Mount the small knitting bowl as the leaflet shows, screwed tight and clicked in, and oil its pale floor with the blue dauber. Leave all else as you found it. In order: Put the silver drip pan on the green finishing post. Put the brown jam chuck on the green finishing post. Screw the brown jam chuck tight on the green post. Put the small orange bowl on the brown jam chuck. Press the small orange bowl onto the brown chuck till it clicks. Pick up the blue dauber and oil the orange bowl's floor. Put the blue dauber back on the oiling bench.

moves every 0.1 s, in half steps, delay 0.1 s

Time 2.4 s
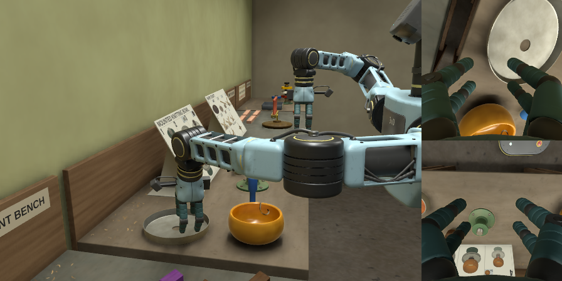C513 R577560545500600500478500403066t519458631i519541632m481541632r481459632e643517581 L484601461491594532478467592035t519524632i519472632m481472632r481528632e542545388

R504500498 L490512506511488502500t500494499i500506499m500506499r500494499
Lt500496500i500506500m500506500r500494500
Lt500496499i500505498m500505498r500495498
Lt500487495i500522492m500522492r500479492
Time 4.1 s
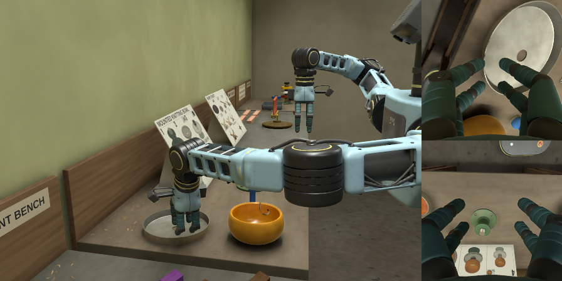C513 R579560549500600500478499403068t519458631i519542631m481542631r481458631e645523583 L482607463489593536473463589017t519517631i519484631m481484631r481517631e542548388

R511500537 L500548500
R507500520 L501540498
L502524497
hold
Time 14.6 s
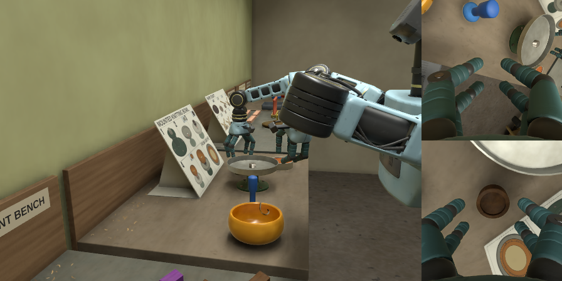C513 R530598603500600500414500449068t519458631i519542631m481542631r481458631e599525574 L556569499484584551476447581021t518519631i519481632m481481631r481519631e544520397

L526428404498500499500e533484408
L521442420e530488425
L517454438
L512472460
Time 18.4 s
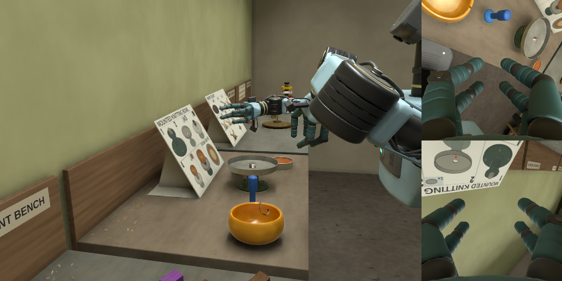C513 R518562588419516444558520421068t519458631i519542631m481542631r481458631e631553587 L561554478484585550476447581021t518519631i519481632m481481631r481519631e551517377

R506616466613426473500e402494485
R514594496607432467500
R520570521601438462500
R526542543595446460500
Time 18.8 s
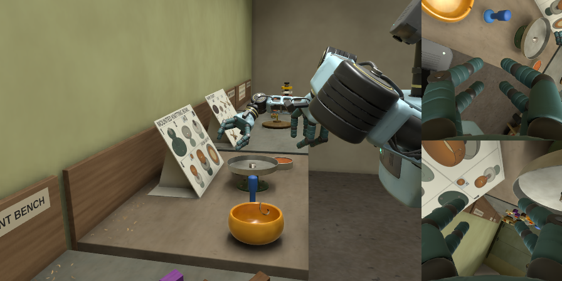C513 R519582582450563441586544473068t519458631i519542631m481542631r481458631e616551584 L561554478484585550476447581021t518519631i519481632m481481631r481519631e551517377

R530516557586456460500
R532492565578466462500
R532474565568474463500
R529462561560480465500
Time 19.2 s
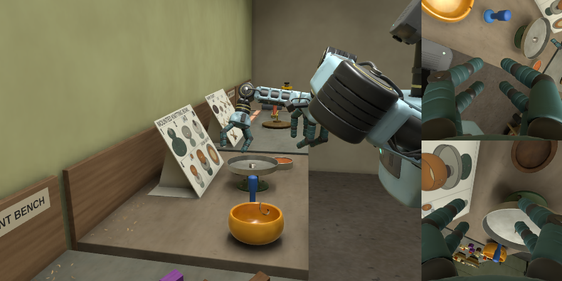C513 R524587591476591466595529511068t519458631i519542631m481542631r481458631e608547582 L561554478484585550476447581021t518519631i519481632m481481631r481519631e551517377

R527458553548486470500
R522460541537492476500
R518468529528496484500
R512478516518498489500
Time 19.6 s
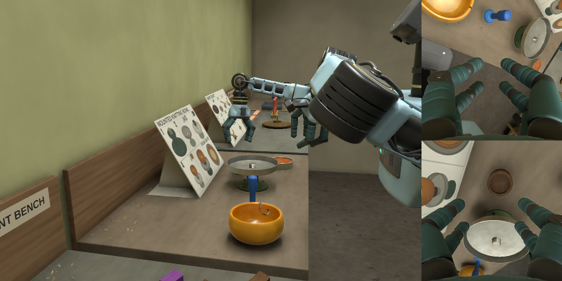C513 R528581601495600492596507526068t519458631i519542631m481542631r481458631e602541579 L561554478484585550476447581021t518519631i519481632m481481631r481519631e551517377

hold
hold
R504498498
hold
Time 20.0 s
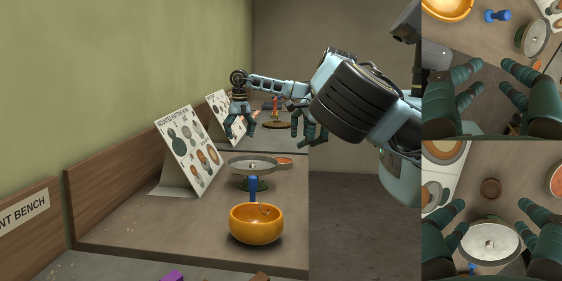C513 R530578603500600500596500527068t519458631i519542631m481542631r481458631e601539578 L561554478484585550476447581021t518519631i519481632m481481631r481519631e551517377

hold
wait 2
R501518498
R499538497
R499558497
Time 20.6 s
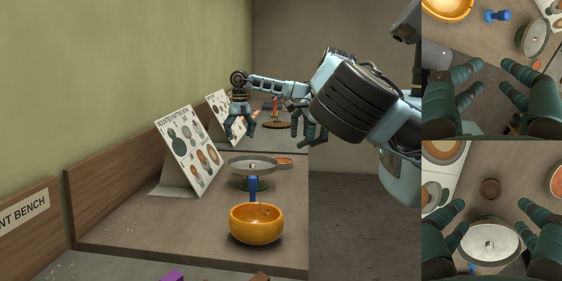C513 R530580603500600500596500527068t519458631i519542631m481542631r481458631e601539578 L561554478484585550476447581021t518519631i519481632m481481631r481519631e551517377

R500564496
R502568497
R502568497
R502570497
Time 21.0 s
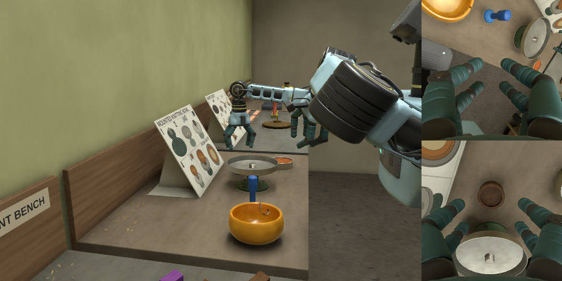C513 R529590603500600500596500527068t519458631i519542631m481542631r481458631e602543579 L561554478484585550476447581021t518519631i519481632m481481631r481519631e551517377

R502570497
R502570497
R504568498
R503560499
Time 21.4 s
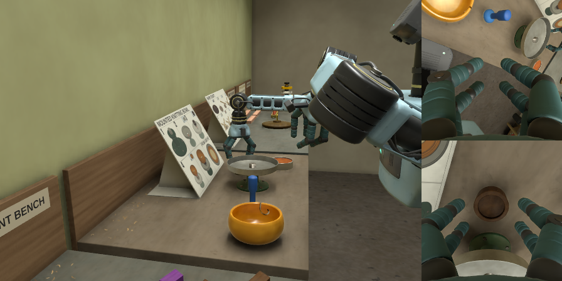C513 R529602603500600500596500527068t519458631i519542631m481542631r481458631e602547579 L561554478484585550476447581021t518519631i519481632m481481631r481519631e551517377

R503550499
R502534497
hold
R502504497
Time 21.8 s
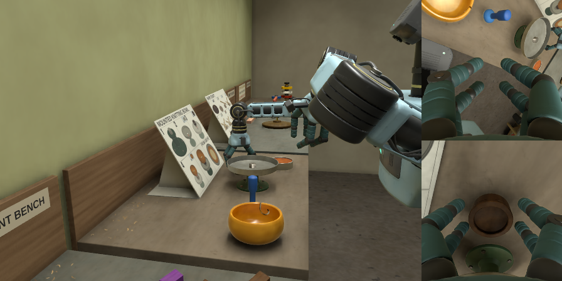C513 R529610603500600499596500527068t519458631i519542631m481542631r481458631e602551579 L561554478484585550476447581021t518519631i519481632m481481631r481519631e551517377

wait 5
R502496497
hold
hold
hold
Rt500505500i500496499m500496499r500504499
hold
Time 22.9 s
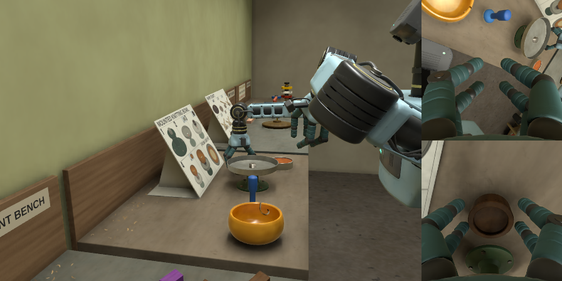C513 R530610603500600500596500527067t519459631i519541631m481541631r481459631e602551579 L561554478484585550476447581021t518519631i519481632m481481631r481519631e551517377

Rt500505500i500495500m500495500r500505500
Rt500505500i500495500m500495500r500505500
Rt500505500i500495500m500495500r500505500
Rt500505500i500495500m500495500r500505500
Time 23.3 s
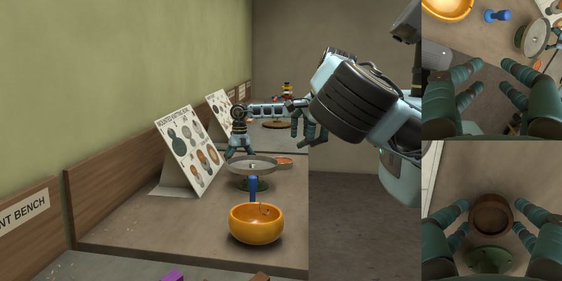C513 R530610603500600500596500527056t519464631i519536631m481536631r481464631e602551579 L561554478484585550476447581021t518519631i519481632m481481631r481519631e551517377

Rt500505500i500495500m500495500r500505500
Rt500505500i500495500m500495500r500505500
Rt500505500i500495500m500495500r500505500
Rt500499500i500495500m500495500r500505500
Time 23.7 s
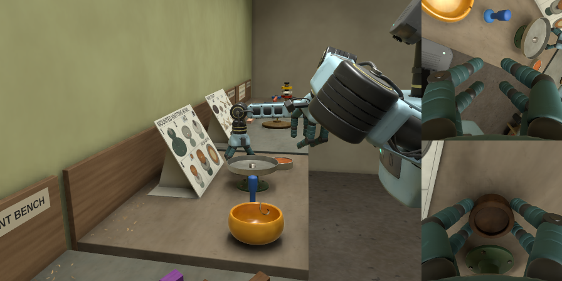C513 R529610603500600500596500527044t519470631i519531631m481531631r481469631e602551579 L561554478484585550476447581021t518519631i519481632m481481631r481519631e551517377

Rt500501500i500499500m500499500r500501500
R501498498t500514497i500480495m500479495r500520495
Rt500528490i500462484m500462484r500539484
Rt500535484i500452472m500451472r500549472
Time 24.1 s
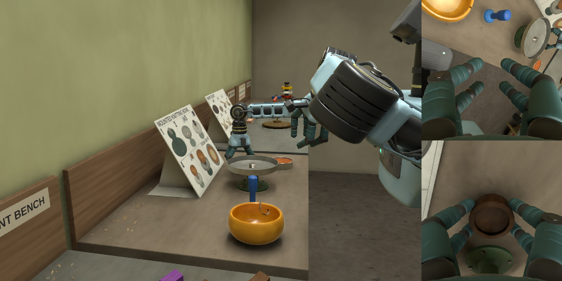C513 R529611603500600500596500527039t519473631i519528631m481529631r481472631e602551579 L561554478484585550476447581021t518519631i519481632m481481631r481519631e551517377

R502494497500498500500
R502476497500492500500t499531486i500452472m500452472
R502452497502482501500
R502420497502464501500
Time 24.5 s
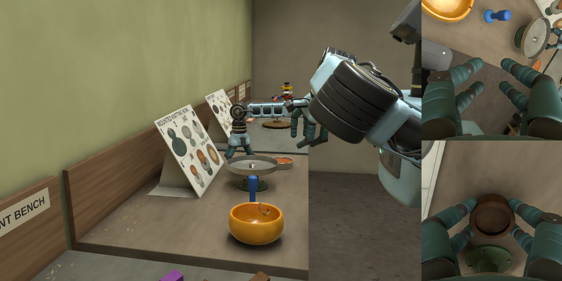C513 R529609603500600499596500529038t519474630i519528631m481528631r481473631e602551579 L561554478484585550476447581021t518519631i519481632m481481631r481519631e551517377

R504396493500448500500
R505376487500436500500
R507368476500430500500
R512374451500428500500
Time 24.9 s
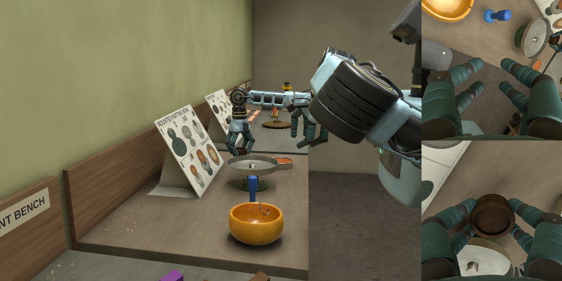C513 R530590602499600500581500559038t519474630i519528631m481529631r481473631e603544579 L561554478484585550476447581021t518519631i519481632m481481631r481519631e551517377

R519390428501428498500
R526420400501428498500e526474511
R530448381501428498500
R534476370498428499500
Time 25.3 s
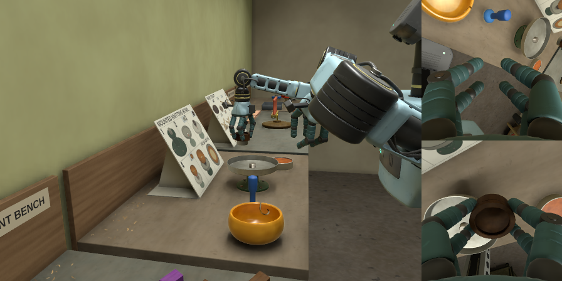C513 R533576588500600501551499586038t519474630i519528631m481528631r481473631e607539581 L561554478484585550476447581021t518519631i519481632m481481631r481519631e551517377

R534496367498428499500
R530520381498428499500
R524542403498430499500
R518554437497438498500
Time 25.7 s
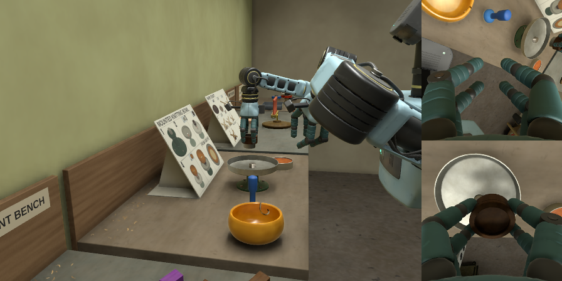C513 R537576571499600501518499598038t519474630i519528631m481528631r481473631e610540582 L561554478484585550476447581021t518519631i519481632m481481631r481519631e551517377

R511554465497450498500
R506538485498468499500
R503520495
R502506497
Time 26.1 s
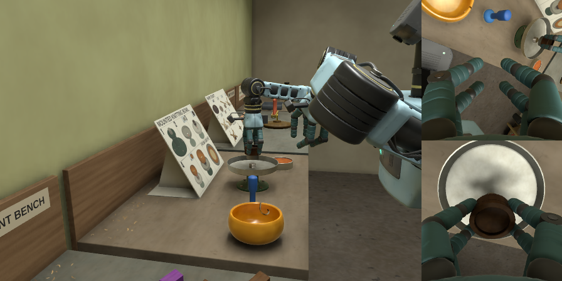C513 R538584565500600500491500600038t519474630i519528631m481528631r481473631e612543583 L561554478484585550476447581021t518519631i519481632m481481631r481519631e551517377

hold
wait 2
R501500498
R503502499
R503508499
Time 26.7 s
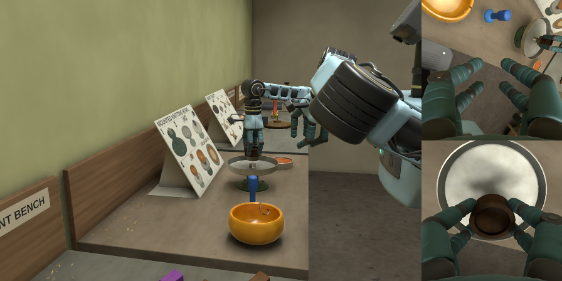C513 R538585565500600500490500599038t519474630i519528631m481528631r481473631e612543583 L561554478484585550476447581021t518519631i519481632m481481631r481519631e551517377

R503510499
R501514498
R502514497
R502514497
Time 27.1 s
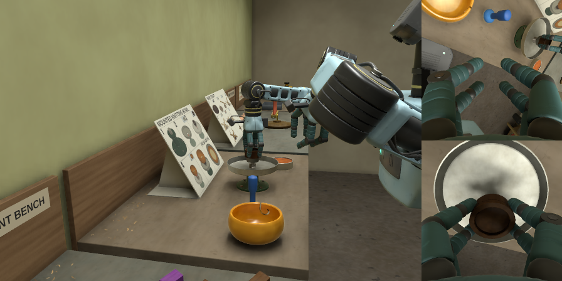C513 R538587565500600500490500599038t519474630i519528631m481528631r481473631e612544583 L561554478484585550476447581021t518519631i519481632m481481631r481519631e551517377

R502512497500508500500
R501506498500546500500
R503502499500592500500
R503502499500628500500
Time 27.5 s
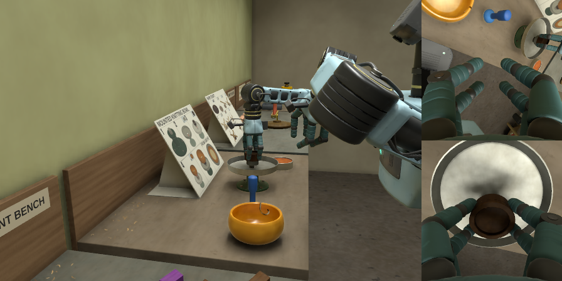C513 R538589565500600501502499600038t519474630i519528631m481528631r481473631e612544583 L561554478484585550476447581021t518519631i519481632m481481631r481519631e551517377

R503502499499646502500e499498502
R503502499499650502500
R503502499499652502500
R504502498500650500500
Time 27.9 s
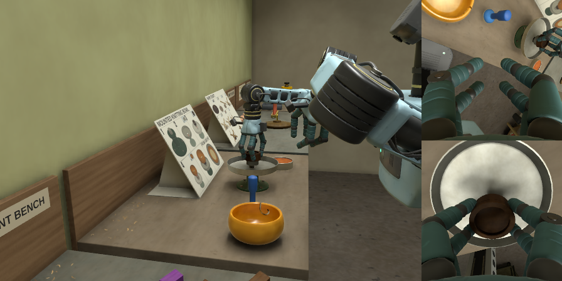C513 R538589565500600500573500568038t519474630i519528631m481528631r481473631e612544583 L561554478484585550476447581021t518519631i519481632m481481631r481519631e551517377

R504502498500652500500t499531487i501452471m501452471r501546473
R504502498502650501500
R504502498502652501500e499498502
R504500498502652501500i501453472m501452472r501546473
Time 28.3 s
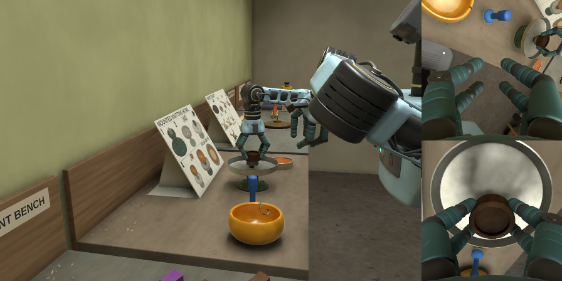C513 R538589565500600500600500491038t519474630i519527631m481528631r481473631e612545583 L561554478484585550476447581021t518519631i519481632m481481631r481519631e551517377

R502500497500652500500i501453472m501452472r501547473
R502500497500650500500i501453472m501452472r501547473
R502500497500650500500i501453472m501452472r501547473
R502500497502650501500i501453472m501452472r501547473
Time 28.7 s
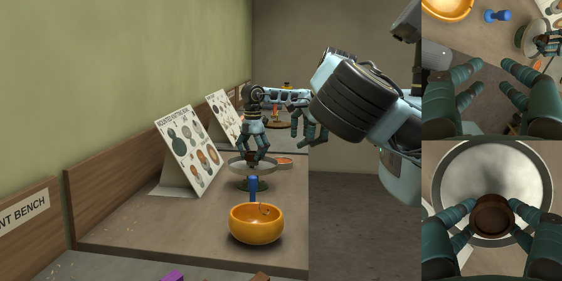C513 R538589566500600500567500426038t519474630i519528631m481528631r481473631e612544583 L561554478484585550476447581021t518519631i519481632m481481631r481519631e551517377

R502500497503652499500i501453472m501452472r501547473e497496501
R502498497501652498500i501453472m501452472r501547473
R501498498500652500500i501453472m501453472r501547473
R501498498500652500500i501453472m501453472r501547473
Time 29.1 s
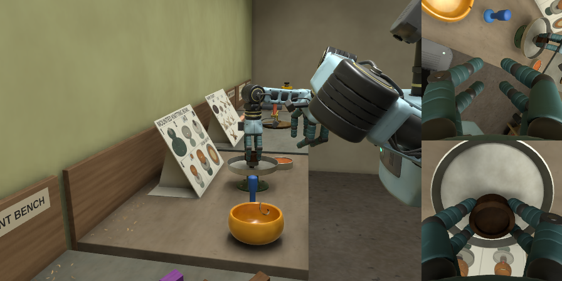C513 R538590565500600500488500401038t519474630i519527631m481528631r481473631e612544583 L561554478484585550476447581021t518519631i519481632m481481631r481519631e551517377

R501498498500644500500i501453472m501452472r501547473
R501498498501604498500i501453471m501452471r501546472
R501496498501558498500i501453471m501452471r501546472
Ri501453471m501452471r501546472
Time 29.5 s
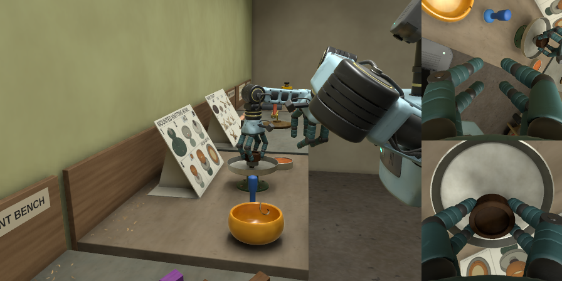C513 R538590565500600500421500438038t519474630i519528631m481528631r481473631e612545583 L561554478484585550476447581021t518519631i519481632m481481631r481519631e551517377

R501496498500506500500i501453472m501452472r502547473
Rt499531487i502453472m502453472r502547473
Ri502453472m502452472r502547473
R501498498t499516495i501473490m501473490r501527490
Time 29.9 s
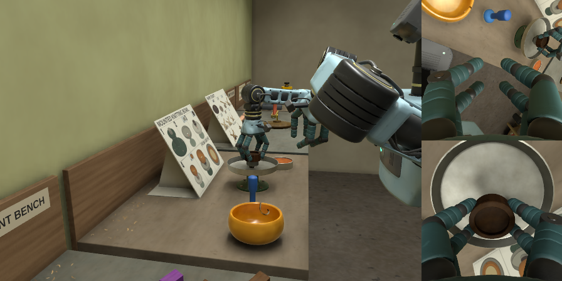C513 R538590565500600500416500446038t519474630i519528631m481528631r481473631e612545583 L561554478484585550476447581021t518519631i519481632m481481631r481519631e551517377

R501496498500498500500t499500500i500499500m500499500r500500499
Rt500498500i500502500m500502500r500498500
R501496498500496500500t500497500i500504500m500504500r500496500
R501496498500470500500t500491500i500509500m500509500r500492500
R501496498501426498500t499490500i500509500m500510500r500491500
R502498497501384498500m500506500r500493500
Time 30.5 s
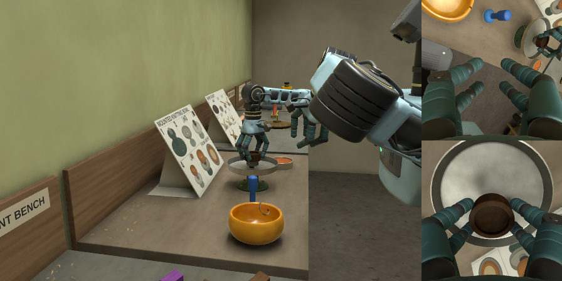C513 R538589565500600500421500439052t519466630i519534631m481535631r481466631e612545583 L561554478484585550476447581021t518519631i519481632m481481631r481519631e551517377

R502500497500358500500t499497500i500503500m500502500r500497500e497496501
R504500498500348500500
R503498499500346500500
R503498499500346500500
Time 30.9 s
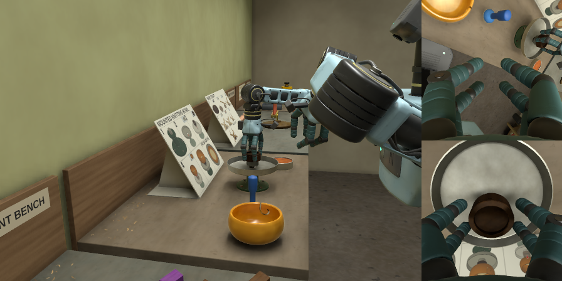C513 R538589565500600500474500403061t518461630i519538631m481539631r481462631e612544583 L561554478484585550476447581021t518519631i519481632m481481631r481519631e551517377

R501498498500346500500
R501498498500344500500
R502498497500344500500
R502498497500344500500e499496502
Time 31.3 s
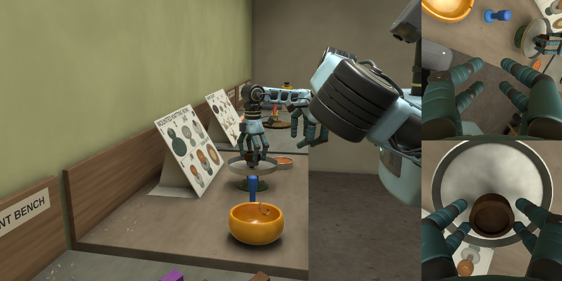C513 R538589565500600500566500425061t518461630i519538631m481539631r481462631e612545583 L561554478484585550476447581021t518519631i519481632m481481631r481519631e551517377

R502498497500346500500
R501498498500346500500
R501498498500346500500
R501498498500344500500
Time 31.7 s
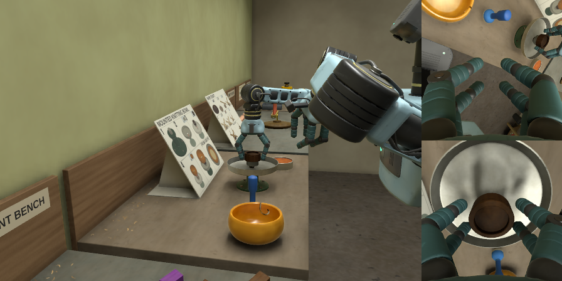C513 R538589565501600500600499491061t518461630i519538631m481539631r481462631e612544583 L561554478484585550476447581021t518519631i519481632m481481631r481519631e551517377

R503498499499344502500
R503498499499344502500
R503498499500346500500
R502500497500346500500e499496502
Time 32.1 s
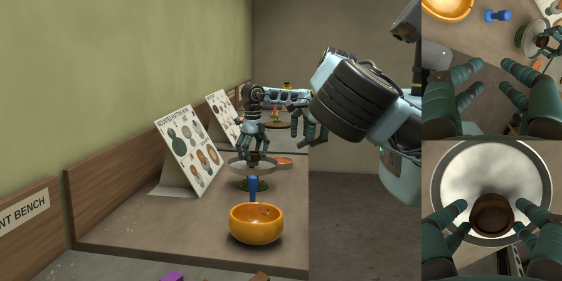C513 R538589565500600500563500578061t518461630i519538631m481539631r481462631e612545583 L561554478484585550476447581021t518519631i519481632m481481631r481519631e551517377

R502500497500346500500
R501498498500346500500
R501498498500346500500
R501498498500344500500
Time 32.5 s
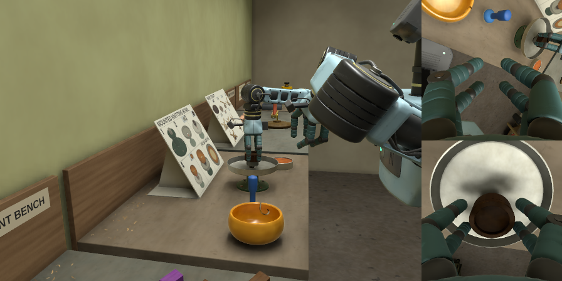C513 R538589565500600500492500600061t518461630i519538631m481539631r481462631e612544583 L561554478484585550476447581021t518519631i519481632m481481631r481519631e551517377

R501498498500344500500
R503498499500344500500
R503498499500346500500
R503498499500372500500
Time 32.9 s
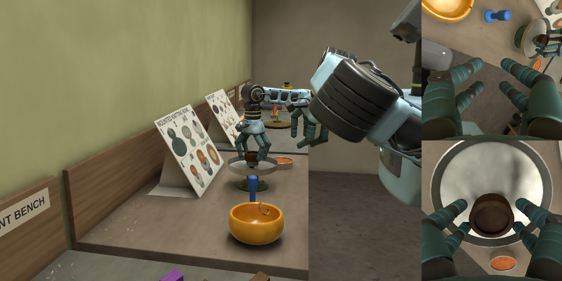C513 R538589565500600500419500558061t518461630i519538631m481539631r481462631e612545583 L561554478484585550476447581021t518519631i519481632m481481631r481519631e551517377

R501498498500418500500
hold
hold
hold
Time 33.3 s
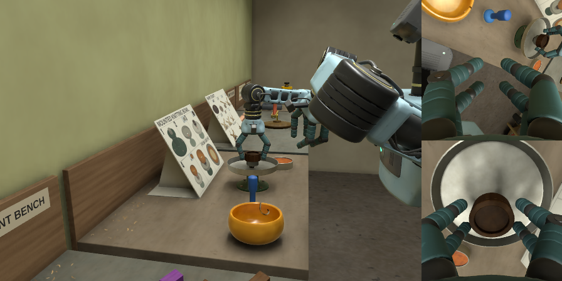C513 R538589565500600500400500505061t518461630i519538631m481539631r481462631e612545583 L561554478484585550476447581021t518519631i519481632m481481631r481519631e551517377

hold
Rt500506500i500495500m500495500r500505500
R502500497500502500500
Ri500495500m500495500r500505500
R502500497500502500500t500505500i500495500m500495500r500505500e499494502
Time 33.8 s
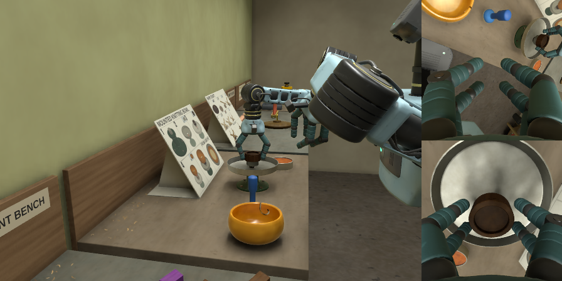C513 R538589565500600500400500505053t518466630i519535631m481535631r481465631e612545583 L561554478484585550476447581021t518519631i519481632m481481631r481519631e551517377

R503500499500504500500i500495500m500495500r500505500
R503500499500512500500t500504500i500495500m500495500r500505500
R503500499500550500500t500499500i500495500m500495500r500505500
R501498498500596500500i500501500m500501500r500501500
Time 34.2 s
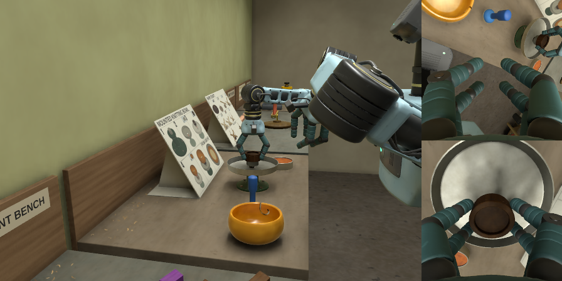C513 R538590565500600500400500507045t518469630i519531631m481531631r481469631e612544583 L561554478484585550476447581021t518519631i519481632m481481631r481519631e551517377

R501498498500632500500t500512497i500481495m500481495r500519495
R501500498500648500500t500526492i500462485m500462485r500537485
R502500497502652501500t500534486i500451472m500451472r500549472
R502498497502654501500m500453473e499498502
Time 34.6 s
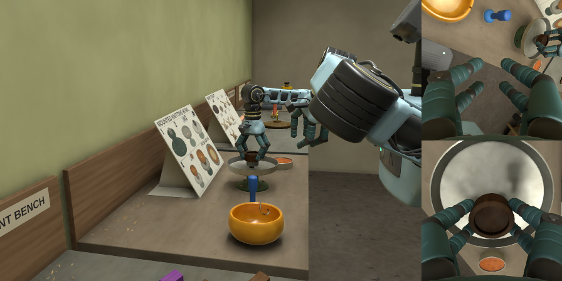C513 R538590565500600500430500571040t519472630i519528631m481527631r481472631e612545583 L561554478484585550476447581021t518519631i519481632m481481631r481519631e551517377

R502498497502654501500
R501498498500654500500
R501498498500654500500
R501498498500654500500
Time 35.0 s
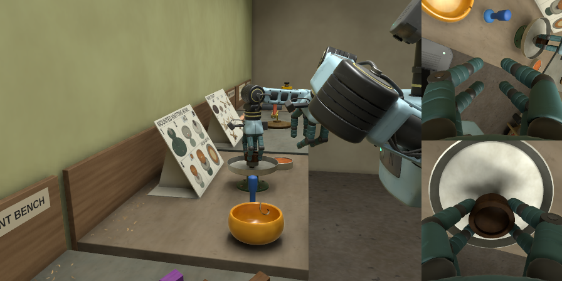C513 R538590565501600500508500600039t519473629i519528631m481527631r481473631e612545583 L561554478484585550476447581021t518519631i519481632m481481631r481519631e551517377

R501498498502654501500e499498502
R501498498502654501500
R501498498502654501500
R501498498502654501500
